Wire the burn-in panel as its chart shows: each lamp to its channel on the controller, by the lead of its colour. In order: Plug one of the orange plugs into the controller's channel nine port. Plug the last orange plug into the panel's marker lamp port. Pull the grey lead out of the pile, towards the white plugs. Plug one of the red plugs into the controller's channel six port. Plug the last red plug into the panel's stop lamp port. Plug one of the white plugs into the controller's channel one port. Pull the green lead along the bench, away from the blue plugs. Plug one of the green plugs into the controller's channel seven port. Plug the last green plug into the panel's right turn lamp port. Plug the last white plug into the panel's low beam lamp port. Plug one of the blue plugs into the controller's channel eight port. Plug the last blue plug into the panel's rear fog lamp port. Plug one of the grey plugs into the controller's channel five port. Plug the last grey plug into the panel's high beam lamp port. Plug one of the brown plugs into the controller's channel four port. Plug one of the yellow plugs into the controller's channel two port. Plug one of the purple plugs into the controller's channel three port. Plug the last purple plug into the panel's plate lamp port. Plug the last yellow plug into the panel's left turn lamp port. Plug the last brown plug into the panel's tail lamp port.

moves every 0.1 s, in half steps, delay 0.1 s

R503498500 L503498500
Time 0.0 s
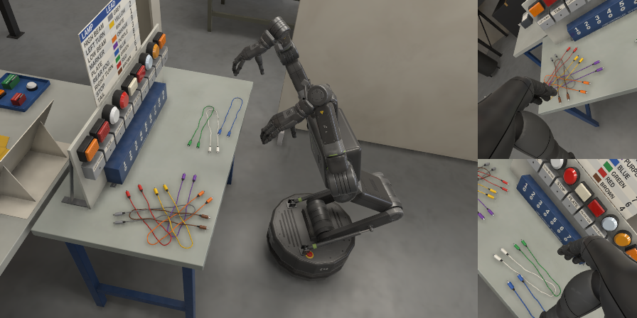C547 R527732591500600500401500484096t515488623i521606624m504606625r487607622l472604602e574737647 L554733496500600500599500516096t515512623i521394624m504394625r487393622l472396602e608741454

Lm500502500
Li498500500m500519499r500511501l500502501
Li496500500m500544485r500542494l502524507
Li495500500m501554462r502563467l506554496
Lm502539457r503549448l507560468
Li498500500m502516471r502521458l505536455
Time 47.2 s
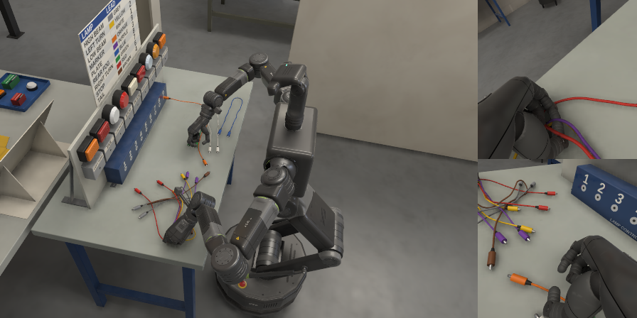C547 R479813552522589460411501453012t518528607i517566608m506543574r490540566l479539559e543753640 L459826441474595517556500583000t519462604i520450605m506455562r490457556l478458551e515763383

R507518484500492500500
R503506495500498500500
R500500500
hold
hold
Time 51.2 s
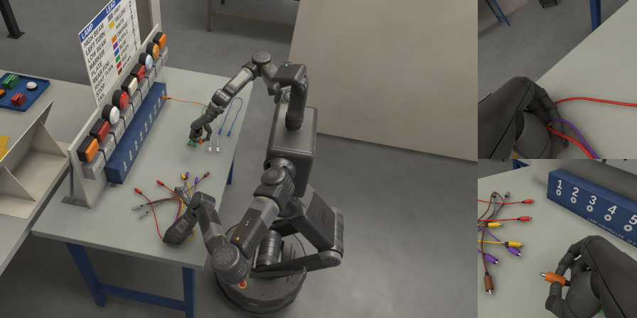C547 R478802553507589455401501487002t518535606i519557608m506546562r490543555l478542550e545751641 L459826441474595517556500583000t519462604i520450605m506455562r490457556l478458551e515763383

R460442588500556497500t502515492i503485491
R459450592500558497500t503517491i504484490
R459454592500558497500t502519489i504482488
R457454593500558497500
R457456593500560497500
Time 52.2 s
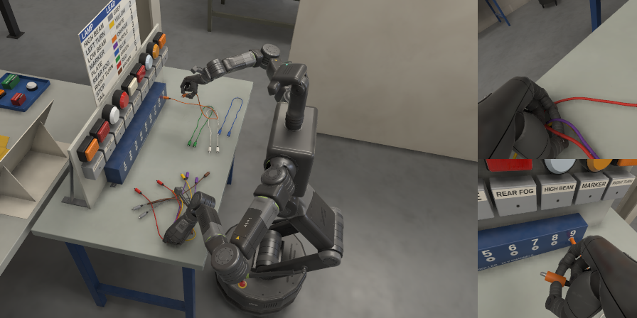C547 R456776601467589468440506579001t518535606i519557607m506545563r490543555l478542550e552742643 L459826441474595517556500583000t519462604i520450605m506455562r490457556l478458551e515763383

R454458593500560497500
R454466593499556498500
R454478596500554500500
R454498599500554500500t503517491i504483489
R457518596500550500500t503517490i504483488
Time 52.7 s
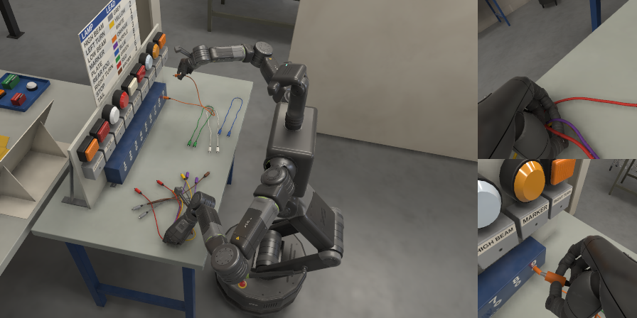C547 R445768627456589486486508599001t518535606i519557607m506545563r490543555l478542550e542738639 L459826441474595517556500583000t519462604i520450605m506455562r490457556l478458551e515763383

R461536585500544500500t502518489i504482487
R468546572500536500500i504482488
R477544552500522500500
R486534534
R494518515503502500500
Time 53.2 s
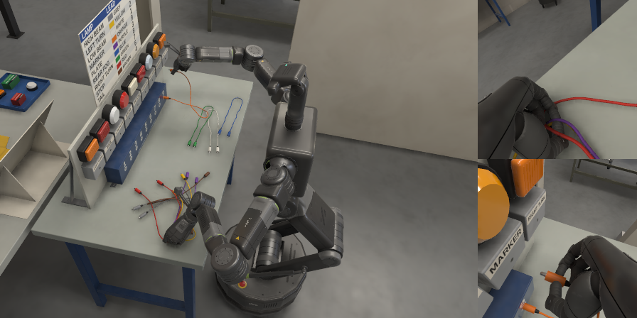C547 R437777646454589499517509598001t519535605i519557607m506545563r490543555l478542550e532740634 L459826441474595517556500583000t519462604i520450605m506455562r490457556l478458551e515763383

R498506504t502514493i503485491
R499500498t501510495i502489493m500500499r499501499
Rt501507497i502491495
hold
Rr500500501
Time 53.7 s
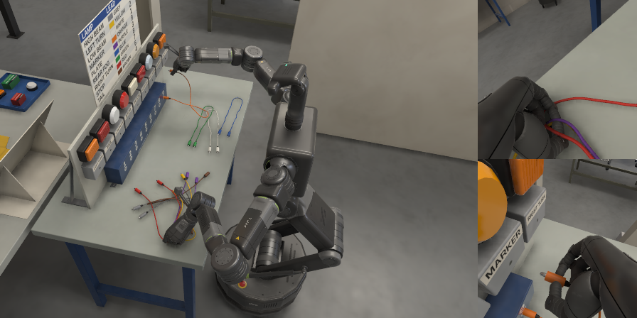C547 R436779648454589501517508598002t519534606i519557608m506545562r490544555l478542550e532741634 L459826441474595517556500583000t519462604i520450605m506455562r490457556l478458551e515763383

hold
hold
R478498502499502496500
R458496505498504491500
R448496503497504493500
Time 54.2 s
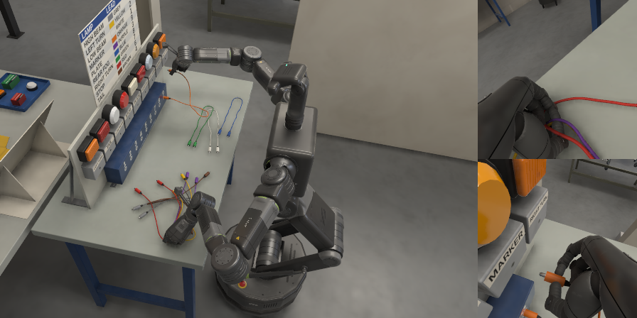C547 R434779648456590501518508598002t519534606i520557608m506545562r490544556l478542550e530741633 L459826441474595517556500583000t519462604i520450605m506455562r490457556l478458551e515763383

R457498504498502494500t501510495i501489493m500500501
R470498504i501490494
R481498502t501508497i501491495
R487496500
R490498500
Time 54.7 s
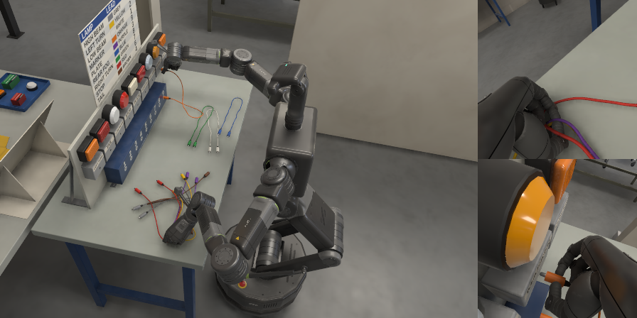C547 R425779649459591500520509598002t519534606i519557608m506545563r490544556l478542550e519741624 L459826441474595517556500583000t519462604i520450605m506455562r490457556l478458551e515763383

R494498499
Rt502510495i502491494
Rt502512494i502489493
Rt503514493i503487492
Rt502515492i503486491
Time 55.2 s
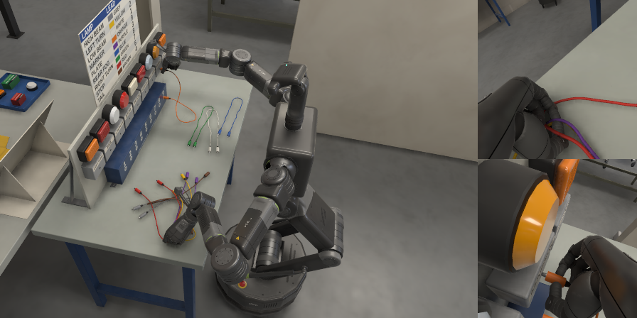C547 R424779650459591500520509598002t518534606i518557607m506545563r490544556l478542550e518741623 L459826441474595517556500583000t519462604i520450605m506455562r490457556l478458551e515763383

Rt503517491i504484490
Rt503519490i504482488
hold
R497498500t504522487i505480485
R496498501t504522486i505479484
R493498501t504524486i506478484
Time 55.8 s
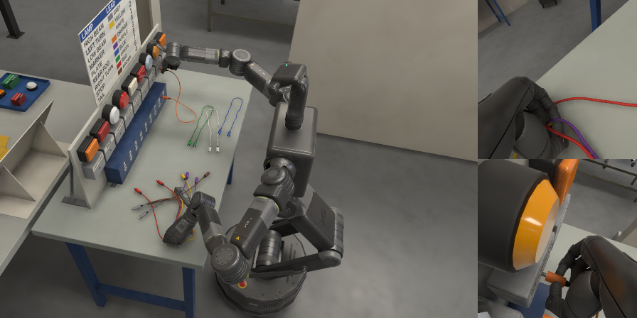C547 R424779650459591500520509598001t518535606i519557607m506545563r490544556l478542550e518741623 L459826441474595517556500583000t519462604i520450605m506455562r490457556l478458551e515763383

R488498502
R486498501500502500500
R484500503500504500500
R483500501500506500500
R481500502500506500500
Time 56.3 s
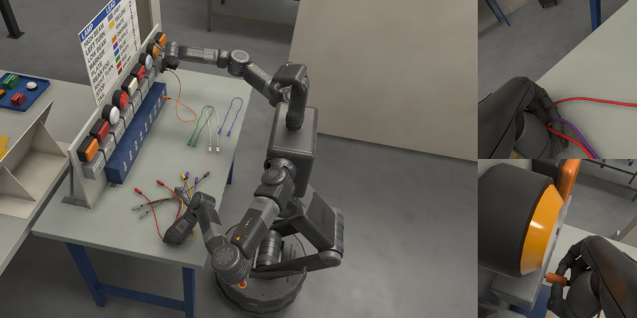C547 R423779650459591501522509597001t516535606i518557608m506545563r490544556l478542550e516741621 L459826441474595517557500582000t519462604i520450605m506455562r490457556l478458551e515763383

R483502501500504500500
R487500500
Rt505524484i505477483
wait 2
R490500500t503514492i503486492
R493500501t500501499i500498499
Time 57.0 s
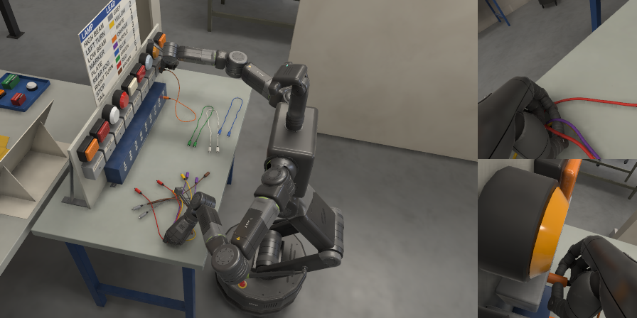C547 R422779650459591502525509597001t515535606i518557608m506545563r490544556l478542550e513741618 L459826441474595517557500583000t519462604i520450605m506455562r490457556l478458551e515763383

R494500499t500499500i500501500
Rt501498500i500501500
R497500500t501497501i500501500
R502498499t501497501i500502500
R512488496t501493501i499507499m500499504r500499502l500499501
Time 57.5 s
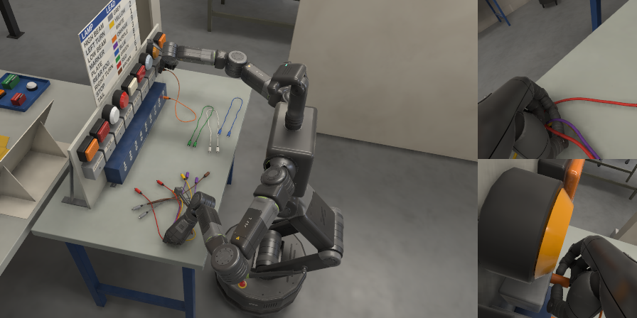C547 R421779650459591502524509597005t515532606i518560608m506545563r490544556l478542550e513741619 L459826441474595517556500583000t519462604i520450605m506455562r490457556l478458551e515763383

R526478494t501496500i499508499m500499506r500498506l501498505
R549472491500502500500i499505500m500500506r500499504l500498504
R572470488500508500500t501501499i500501500m500500506r500498505l501499506
R593476485502524499500i500499500m500499505r500499504
R605484477503540500500m500499504r500498503l501499504
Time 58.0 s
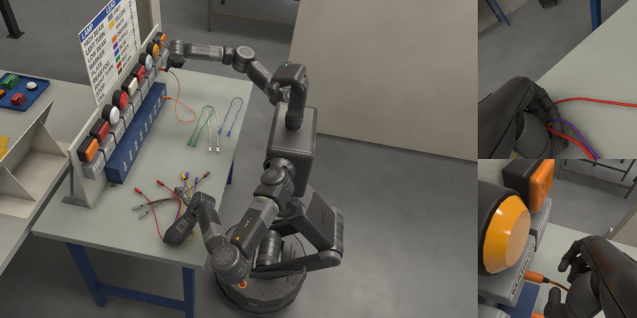C547 R433773648459591504528509596013t517528606i517567608m506544571r490541562l478540557e522738626 L459826441474595517556500583000t519462604i520450605m506455562r490457556l478458551e515763383

R604494463504548499500i500499500r500500502l500500502e534490524 Le502502499
R597500448503552497500r500500502l500500501e519476508
R579508426503556497500e494460487
R561514410503558497500e474440464
R541520398503560497500e451430439
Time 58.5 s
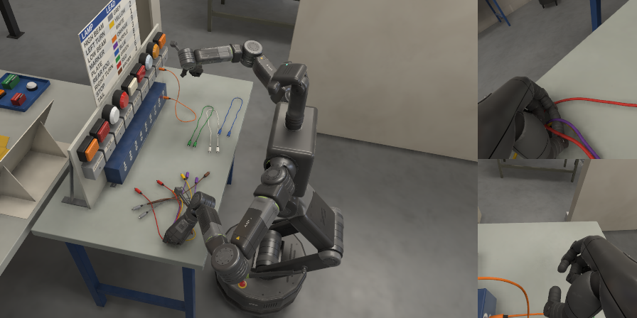C547 R457774636464590524566506575011t517528606i517566608m506543574r490540566l479539559e530733631 L459826441474595517556500583000t519462604i520450605m506455562r490457556l478458551e515763383

R529520392503562497500e440432422
R522522393502564496500e434448412
R519522393502564496500e436466410
R514522396503562497500e441486417
R511522396502562499500e447496422
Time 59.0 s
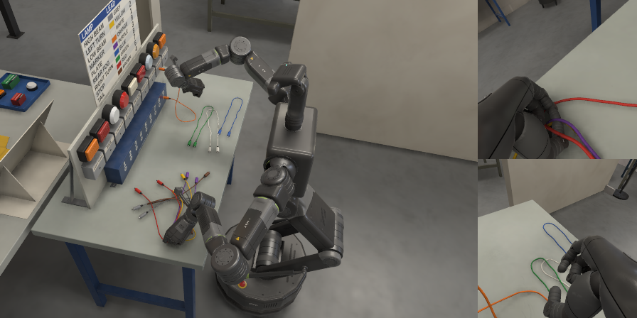C547 R464779610484590541595503530011t517528606i517566608m506543574r490540566l479539559e516719613 L459826441474595517556500583000t519462604i520450605m506455562r490457556l478458551e515763383

R511524396502564499500e454508429
R513524398502562499500e462518443
R512524400500562500500e468522454
R512524400500564500500e472526461
R514524402500562500500e479524471
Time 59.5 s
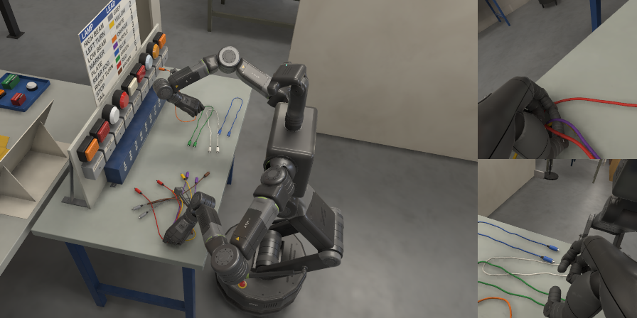C547 R468785584509589545597503476011t517528606i517566608m506543574r490540566l479539559e504722596 L459826441474595517556500583000t519462604i520450605m506455562r490457556l478458551e515763383

R515524401499562498500e484520477
R514524402500564500500e488522489
R514524402500564500500e492524499
R514524402497562500500e494518502
R515524401497562500500
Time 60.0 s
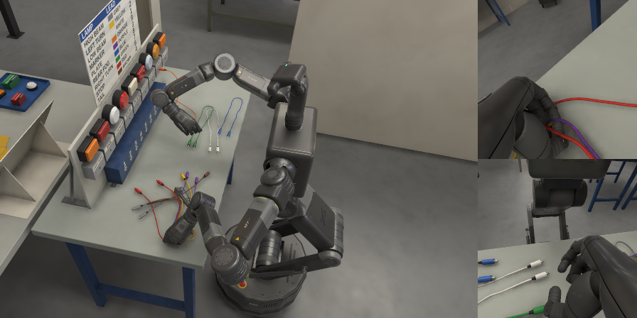C547 R472792559532588535571503429011t517528606i517566608m506543574r490540566l479539559e500727592 L459826441474595517556500583000t519462604i520450605m506455562r490457556l478458551e515763383

R516524398498564501500
R516524395498564501500
R516524395498564501500
R516526395497562503500
R517528394497562503500
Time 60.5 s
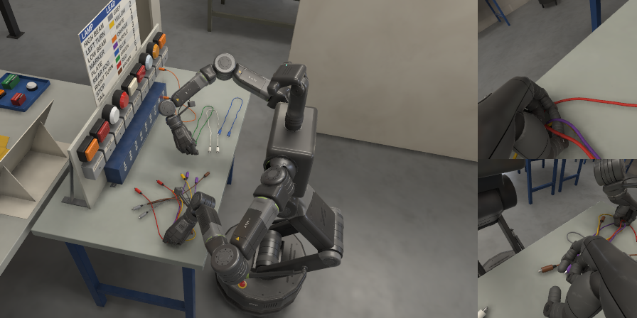C547 R476798532545588513524503403011t517528606i517566608m506543574r490540566l479539559e501728593 L459826441474595517556500583000t519462604i520450605m506455562r490457556l478458551e515763383

R516530395497560503500
R516536398497558503500
R516542402497554503500e493506485
R516548411497550503500e488512476
R512548426497542503500
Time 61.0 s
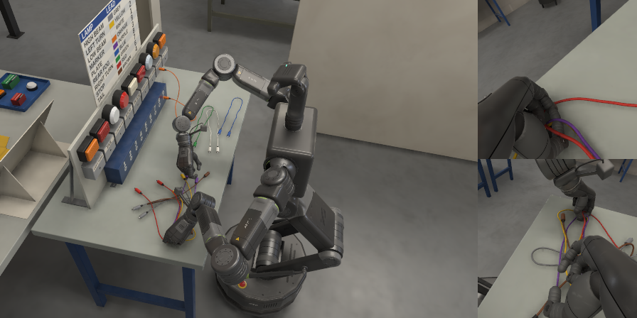C547 R480808505545589490475502403011t517528606i517566608m506543574r490540566l479539559e500727591 L459826441474595518557500582000t519462604i520450605m506455562r490457556l478458551e515763383

R509540447498528501500
R505530465498514501500
R502516483
hold
hold
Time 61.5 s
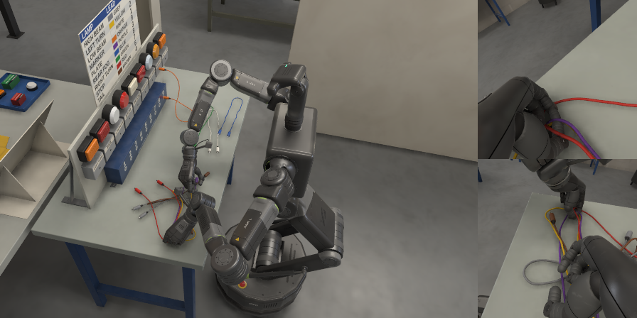C547 R482815494542589482459501409011t517528606i517566608m506543574r490540566l479539559e497730584 L459826441474595518557500582000t519462604i520450605m506455562r490457556l478458551e515763383

hold
hold
hold
R500500503
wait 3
R516506495500502500500
R534516488
R547530482500502500500
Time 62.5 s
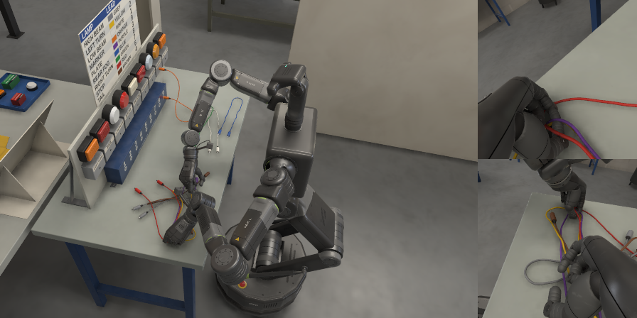C547 R484817494542589482459500409011t517528606i517566608m506543574r490540566l479539559e497730584 L459826441474595517557500582000t519462604i520450605m506455562r490457556l478458551e515763383

R547538482500504500500
R534540488
R515532496
R503518500
hold
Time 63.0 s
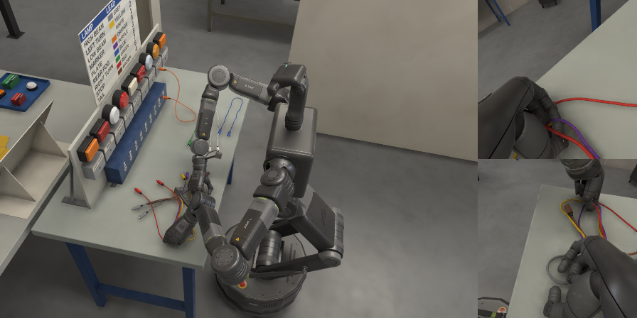C547 R492825490541589481457501410011t517528606i517566608m506543574r490540566l479539559e495734580 L459826441474595518557500582000t519462604i520450605m506455562r490457556l478458551e515764383

hold
Rt500500501
hold
Rt500504500i500495500
hold
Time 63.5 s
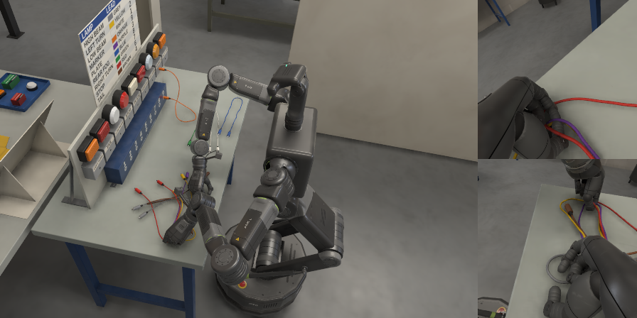C547 R492826490541589481457500410011t517529606i517566608m506543574r490540566l479539559e495734580 L459826441474595518557500582000t519462604i520450605m506455562r490457556l478458551e515764383

Rt500504500i501495500
Ri501495500
Rt500502500
Rt500502500i500495500
Rt500503500i500495500
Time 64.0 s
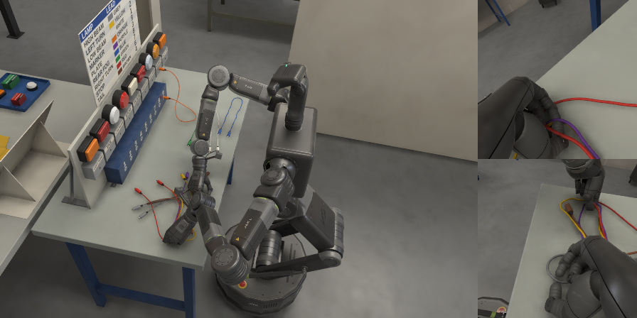C547 R492826490541589481457500410002t518534606i519558608m506543574r490540566l479539559e495734580 L459826441474595518557500582000t519462604i520450605m506455562r490457556l478458551e515764383

Rt500503500
Rt500503500i501495500
Rt500503500i501496500
Rt500503500i501496499
Rt499504500i500496499
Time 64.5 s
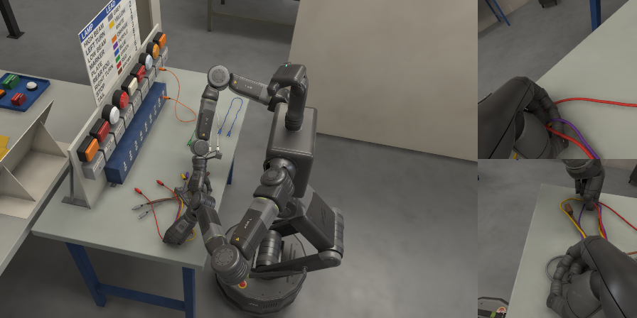C547 R492826490541589481457500410000t518538606i520551608m506543574r490540566l479539559e495734580 L459826441474595518557500582000t519462604i520450605m506455562r490457556l478458551e515764383

hold
Rt500500499i500499499
Rt501510494i502490493m500500499r500500499l500500499
Rt502519487i504483486m500500497r500500497l500500497
Rt503525482i505478481l501500497
Rm500500497r500500497
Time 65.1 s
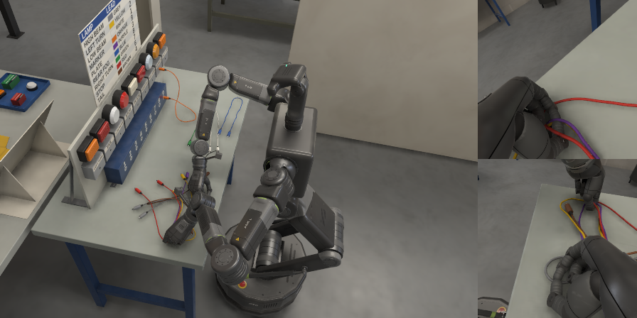C547 R492826490541589481457500410000t518538606i520551608m507544572r490540564l478539557e495734580 L459826441474595518557500582000t519462604i520450605m506455562r490457556l478458551e515764383

Rm500500497r500500497l501501498
Rt504524482m500500497l501501498
Rm500500497r500500497l500500498
Rt504525481m500500497l500500498
Rm500500497r500501497l500500498
R501500502m500500497l500501498
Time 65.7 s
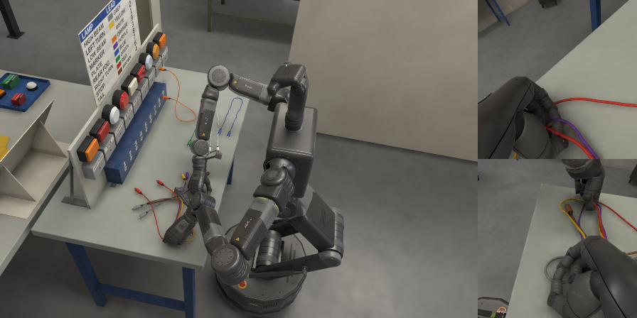C547 R492826490541589481457500410000t518539607i519551608m507544567r490540560l479540554e495734580 L459826441474595518557500582000t519462604i520450605m506455562r490457556l478458551e515763383

R504490505i506478480r500501498l500501498
R512478511m500501498r500501498
R528468526498496501500t503523482i505479481l500501499
R543470540500494500500t503520486i505482485m500501498r500501498l500501499
R545476556500492500500t502516490i503485489m500501498l500501498
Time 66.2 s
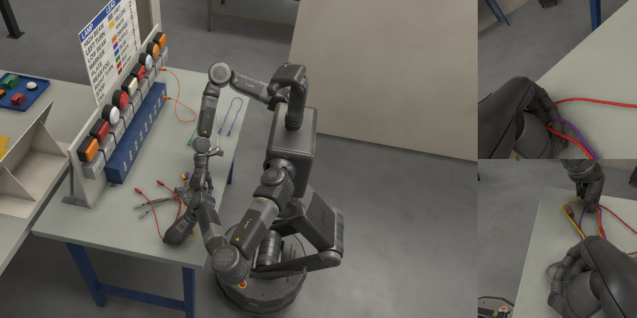C547 R494822493541589481458500409000t518539607i519551608m507545563r490542556l478541551e497730583 L459826441474595518557500582000t519462604i520450605m506455562r490457556l478458551e515763383

R541482567500490500500t502515490r499501499l500501499
R535488572500490500500t502518488i504483487m500500501r499501500
R530490576500490500500t503520486i504481484m500500501l500500501
R529492577502490499500t502518488i504483487e533500571
R526492577500488497500t502514491i503487490e536504571
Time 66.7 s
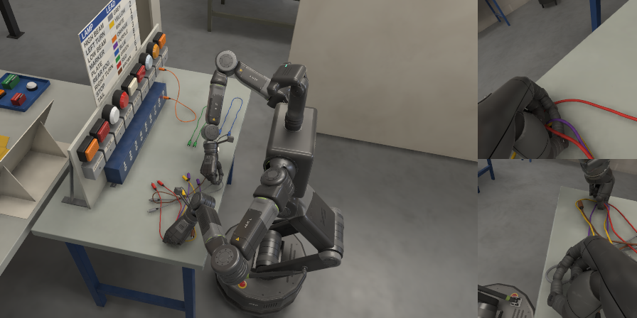C547 R504818509542590484465500406000t518539607i519551609m507545562r490543555l478543550e503725598 L459826441474595518557500582000t519462604i520450605m506455562r490457556l478458551e515763383

R524494578499488498500t502513492i503487491e541506570
R523496579500488500500e544502565
R521496578502488499500
R519496577502488499500t502514491i503486490
R520496579500488500500t502513492i503487491e554512561
